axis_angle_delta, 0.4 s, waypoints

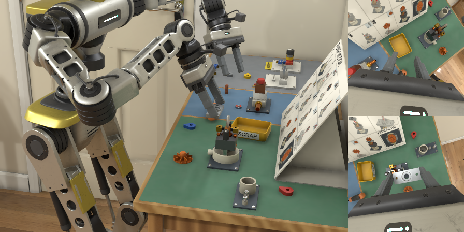R 481 -99 182, 48 8 -88, 17 -99 1, 71. L 429 165 185, 46 -30 -84, -55 -84 0, 46. Base. Camera 944 -1324 753, -39 82 -42, 90 43 1

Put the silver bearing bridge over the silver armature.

right position: 1.2 5.9 -1.0; rotation: 0.06 -0.01 1.00 3.8; gripper: 6.1
left position: 0.0 0.0 0.0
base: 0.0 0.0 0.0
